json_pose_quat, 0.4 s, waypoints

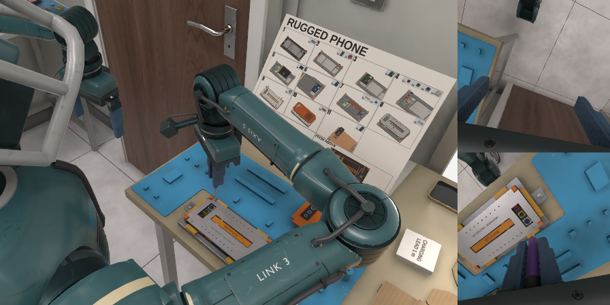R 393 -35 945, 0 0 -100, 39 92 0, 14. L 306 231 982, 0 1 -100, -18 98 1, 110. Base. Camera 15 -400 1495, 55 49 -68, 68 -73 3
{"right": {"position": [0.393, -0.035, 0.945], "rotation": [0.000, 0.199, 0.980, 0.001], "gripper": 0.014}, "left": {"position": [0.306, 0.231, 0.982], "rotation": [0.001, -0.092, 0.996, 0.004], "gripper": 0.110}, "base": [0.000, 0.000, 0.000]}

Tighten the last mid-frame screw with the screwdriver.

{"right": {"position": [0.393, -0.036, 0.942], "rotation": [0.001, 0.435, 0.901, 0.001], "gripper": 0.000}, "left": {"position": [0.305, 0.231, 0.982]}}
